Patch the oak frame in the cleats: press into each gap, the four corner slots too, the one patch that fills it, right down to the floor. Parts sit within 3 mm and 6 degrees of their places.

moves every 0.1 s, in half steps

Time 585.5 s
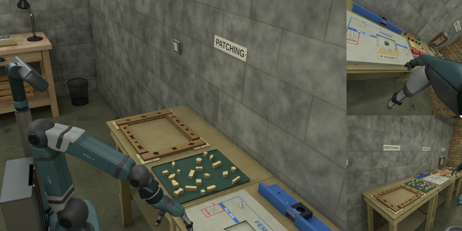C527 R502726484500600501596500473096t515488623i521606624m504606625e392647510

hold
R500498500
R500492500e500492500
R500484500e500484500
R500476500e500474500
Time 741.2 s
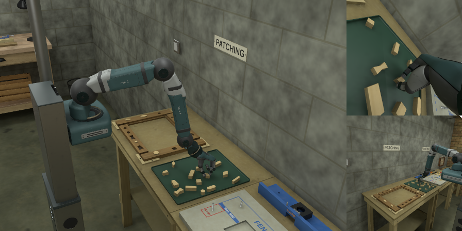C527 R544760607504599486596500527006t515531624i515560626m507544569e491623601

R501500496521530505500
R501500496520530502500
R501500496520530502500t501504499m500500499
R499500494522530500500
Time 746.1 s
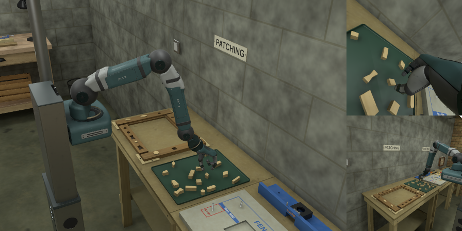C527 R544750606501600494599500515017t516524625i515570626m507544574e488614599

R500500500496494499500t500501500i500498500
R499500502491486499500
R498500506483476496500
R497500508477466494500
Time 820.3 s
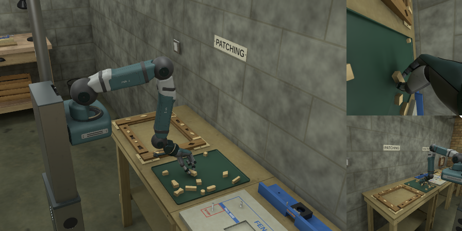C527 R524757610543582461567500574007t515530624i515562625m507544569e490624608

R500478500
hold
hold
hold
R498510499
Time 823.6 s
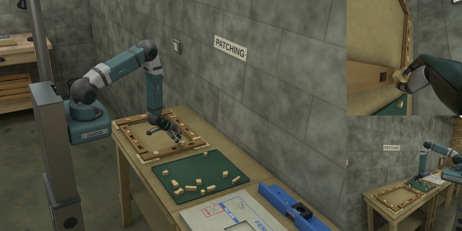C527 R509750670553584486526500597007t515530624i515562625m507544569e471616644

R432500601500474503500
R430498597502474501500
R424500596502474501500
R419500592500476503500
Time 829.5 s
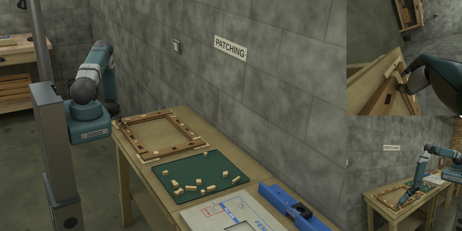C527 R422757735544586527451498587016t515525624i515569626m507544569e415625676

Rm500499503
Rt500499500m500499503
Rm500500502
Rm500500502
Rm500501502
hold
R498498499
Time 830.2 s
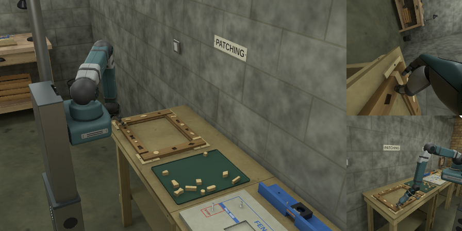C527 R422757735544586527451498587020t515523624i515571626m507543574e415625676

R498492499
R502484497
R505478493
R510482485497502500500
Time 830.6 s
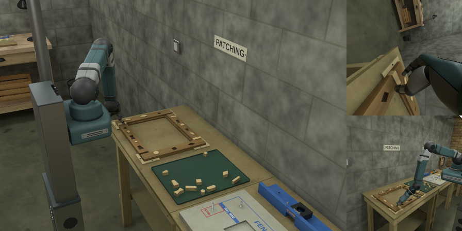C527 R422755734544586527451498587020t515523624i515571626m507544574e415623675

R517490473494504501500
R518502471
R510510485
R505516496
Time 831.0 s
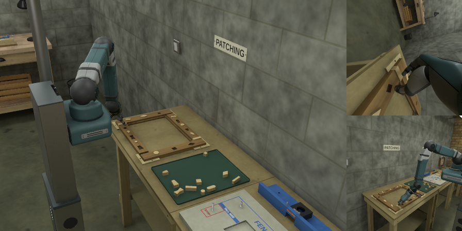C527 R425755729544586524453500588020t515523624i515571626m507544574e417621675

R502516501500500500500
R501512498
hold
hold
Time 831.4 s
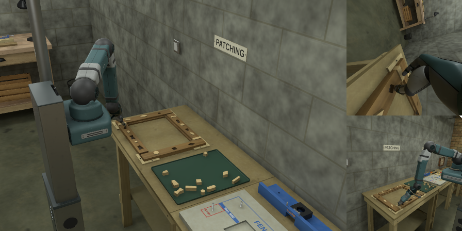C527 R425756729545586525453499588020t515523624i515571625m507544574e417623675

hold
R506488499497502500500t500503499i500497499
R517472497498506503500t500505499i501495499m500500498
R543464494497518508500m500500497
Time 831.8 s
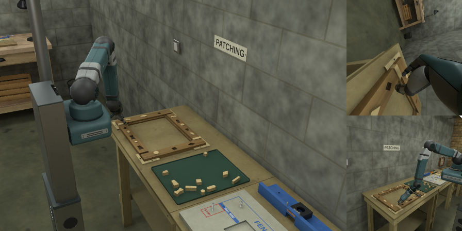C527 R426754729544587523454500589016t515525624i515569625m507544574e417620674

R574470488494530513500m500500497
R604482480492542519500t500499500i500501500m499500502
R623492471494550523500t500501500i500499500m499500500
R630496461496554524500t500499500i500501500m500500502
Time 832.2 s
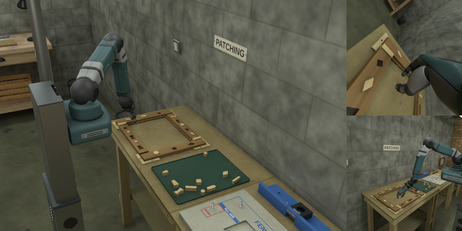C527 R448750724535593506485499599013t515527624i516567625m506544572e429615670

R630498454497554522500t500501500i500499500m500500499
R627498447500554522500t500498501i499502501m500500502
R626498442502556521500
R622498434505556521500
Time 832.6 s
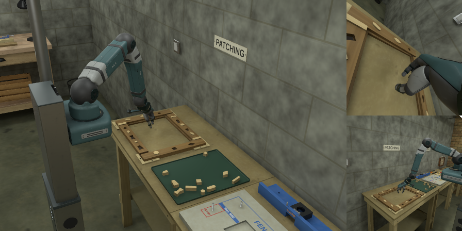C527 R470750715521598496519500598016t515525624i515569625m506543574e445614664

R619500427506554519500
R614500421507554517500
R610500416509554516500
R604500409511556515500
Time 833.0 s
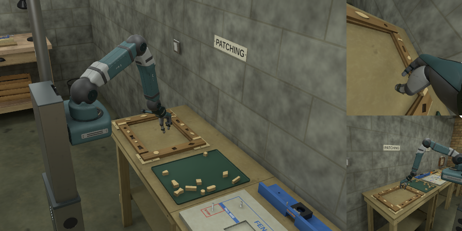C527 R494750697505600497559500581016t515525625i515569626m506543574e459613655

R601500404512556514500
R595498398514554512500
R589500394515554510500
R584500390516556509500
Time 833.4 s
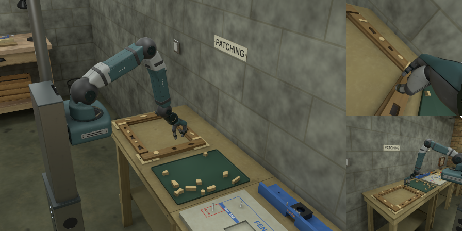C527 R512750678496600507586500551016t515525625i515569626m506543574e470613643

R577500386518556510500
R569500383517554507500
R563500381519554504500
R557502376520554502500
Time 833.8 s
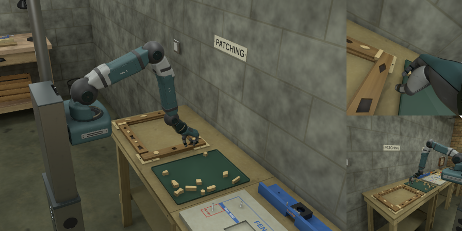C527 R525750658496598520598500519016t515525625i515569626m506543574e480614629

R550502372520554502500
R541502370520554499500
R537502370522554496500
R528502369522552493500
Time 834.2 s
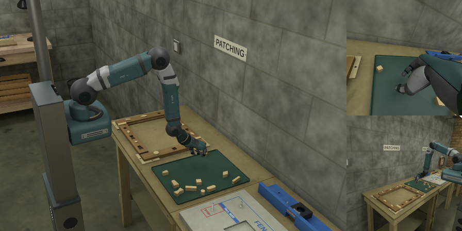C527 R535750630509593537597500476016t515525625i515569626m506543574e486615613

R523502370523552492500
R517502368524552490500
R507504368524552487500
R499506368524550483500
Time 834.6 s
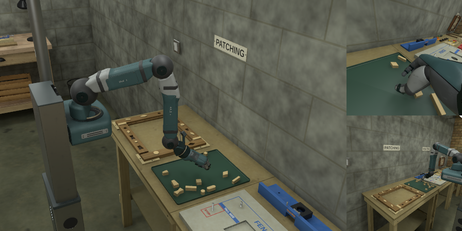C527 R539750605531584545582501442016t515525625i515569626m506543574e490619597

R495506370522548479500
R489508376522546476500
R483508384520542478500
R484508411515534481500
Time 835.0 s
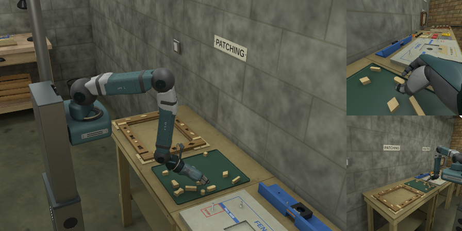C527 R537751581557570543560500420016t515525625i515569626m506543574e491627581

R490504442509522487500
R493502471503510492500
R496500488
hold
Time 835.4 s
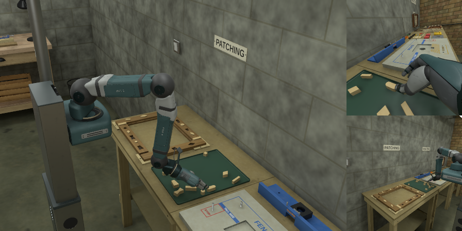C527 R537751575563566541554500416016t515525625i515569626m506543574e491631576

R500500500500500500500
R500500500
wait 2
R508500506
R516500511500498500500
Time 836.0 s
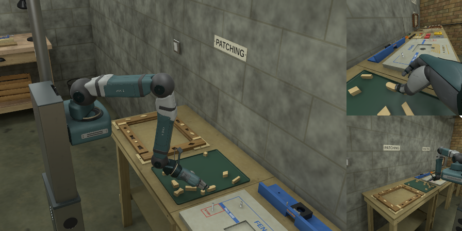C527 R538751576563566541555500416016t515525625i515569626m506543574e491631576

R531502522500494500500
R539504527500492500500
R536514525500494500500
R525524520500496500500
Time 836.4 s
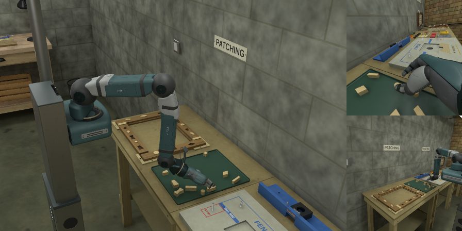C527 R544752580561566544558500419016t515525625i515569626m506543574e492632580

R514534512500498500500
R505536503
R500532500
R498522499
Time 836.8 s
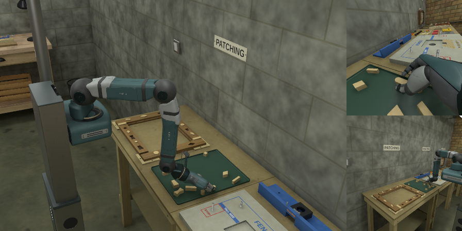C527 R546760582561566545559500419016t515525625i515569626m506543574e493639581

R500510500
hold
R500500500500500500500
hold
Rt500506500i500494500
hold
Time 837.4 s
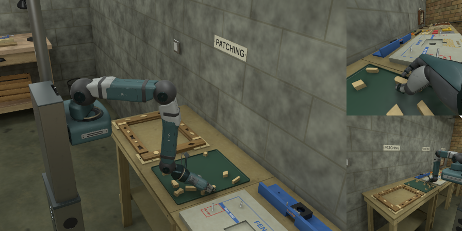C527 R546760582561566545559500419013t515527625i515567626m506543574e493640580

Rt500506500i500494500
Rt500505500i501494500
Rt500505500i501494500
Rt500501499i500498499
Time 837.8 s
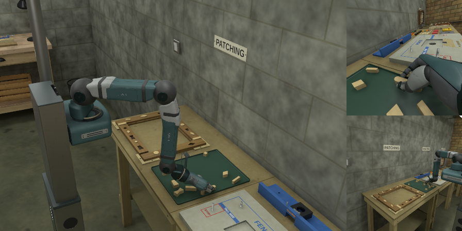C527 R546760582561566545559500419006t515532625i516562626m506543574e493640580

Rt500504498i500495498m500500498
Rm500500497
Rt501506499i501495499
Rm500500497
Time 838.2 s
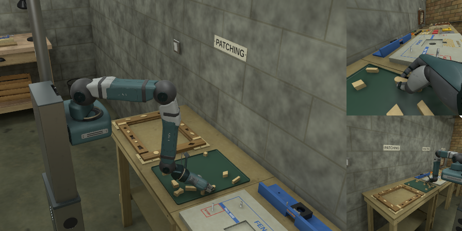C527 R546760582561566545559500419006t515532624i516561626m506544572e493640580

hold
Rt500505499m500500497
hold
hold
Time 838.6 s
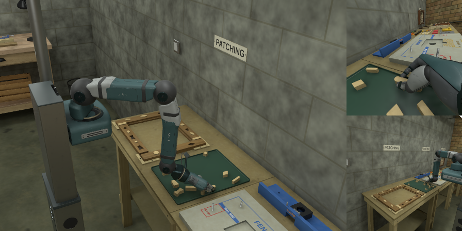C527 R546760582561566545559500419005t515532624i516562626m506544569e493640580

R500500500498498503500
R500500500494496508500
R502498501488490514500
R504498501484486520500
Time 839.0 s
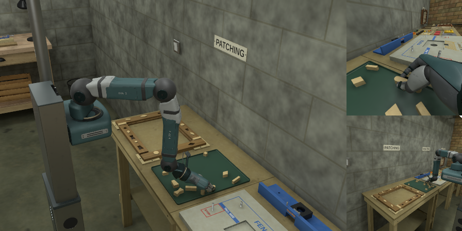C527 R546760582554572543563500422005t515532624i516562626m506544568e493638581

R506498502481482523500
R506496502480482522500
R504498501481480521500
R503498502479480520500
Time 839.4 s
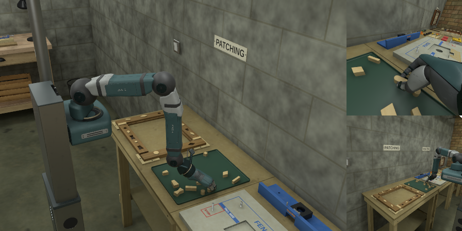C527 R546760582536585538573500431005t515532624i516561626m506544568e492631581

R505498503480478518500
R505498503481478516500
R505498503483478515500
R503498502485480511500
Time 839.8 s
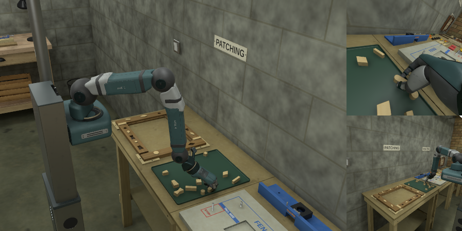C527 R546760582521593531582500443005t515532624i516561626m506544568e491627582

R502500501490486508500
R502498501495492504500t501504499
R500490500
R500482500
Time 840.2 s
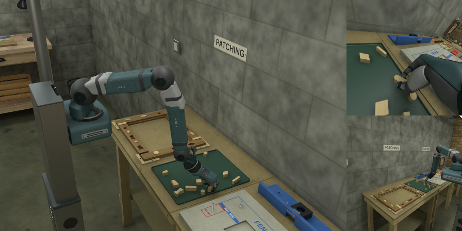C527 R546759582517594528585500448006t515532624i516561626m506544568e491625582

R501474498500500500500
R500472500
R500480500
hold
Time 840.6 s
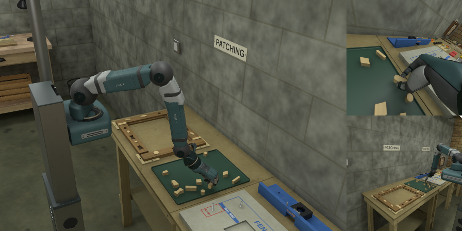C527 R546755582517594528585500448006t515532625i516561626m506544568e490621582

hold
hold
R506484512500498500500
R512470528500494500500
R520472555500490500500
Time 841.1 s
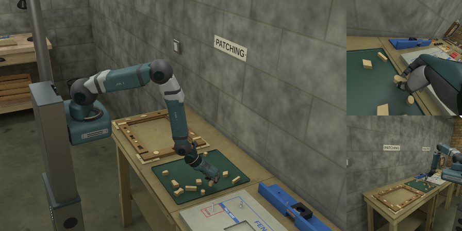C527 R547753583517594528586500449006t515532625i516561626m506544568e489618584

R524484578501486498500
R527494594501482498500
R527498602501482498500
R522500605503482500500
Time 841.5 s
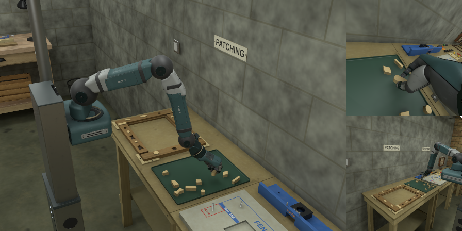C527 R552750602514594531591500460006t515532625i516561626m506544568e489618594

R518500607503482500500
R514500610503480500500
R510500612503480500500
R504500613503482500500
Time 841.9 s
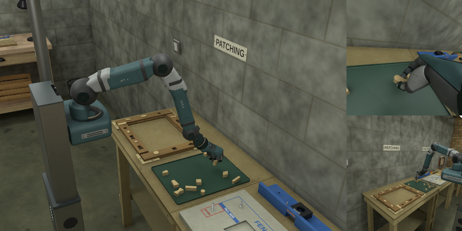C527 R555750624510594534596500472006t515532625i516561626m506544568e489620606

R502498613503482500500
R496500614503482500500
R493500615503480500500t502505499i500495499
R488500616503480500500
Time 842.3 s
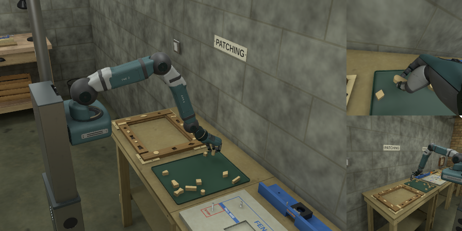C527 R555750647505593536599500485006t516532625i516561626m506544568e487622618

R485498616503482500500
R478500616503482500500
R475500617503482500500
R469500615503482500500
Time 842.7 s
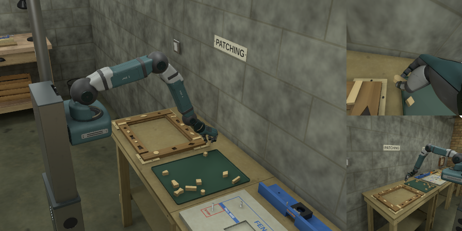C527 R551750667501593538600500497005t517532625i515561626m506544568e483625629

R464498614503482500500
R459498615503480500500
R456500616503480500500
R450500614503482500500
